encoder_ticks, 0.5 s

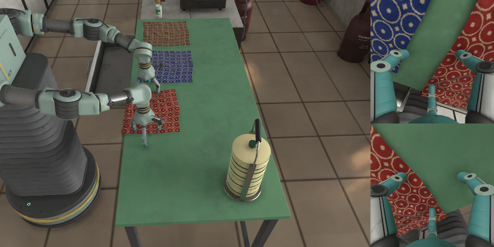R joints 83 14 -101 45 -115 92 -23, 650 -167 816, 0 -4 -100, -88 -47 2, 112, tips 0 -64 147, 55 32 147, -56 33 147. L joints 78 13 -87 47 -132 100 -29, 648 150 816, 1 4 -100, 85 -53 -1, 108, tips 0 60 147, 52 -30 147, -55 -34 146. Torso joints 345. Base. Camera 771 -1046 1847, 4 67 -74, 100 -5 1
2995,2204,896,2564,740,3096,1786,112,0,-64,147,55,32,147,-56,33,147,2940,2197,1055,2583,549,3184,1724,108,0,60,147,52,-30,147,-55,-34,146,345,0,0,2048

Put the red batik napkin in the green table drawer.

2992,2199,892,2554,738,3096,1782,114,0,-64,147,56,32,147,-57,36,146,2937,2192,1054,2572,550,3183,1720,76,0,49,147,38,-23,147,-40,-23,147,345,0,0,2048
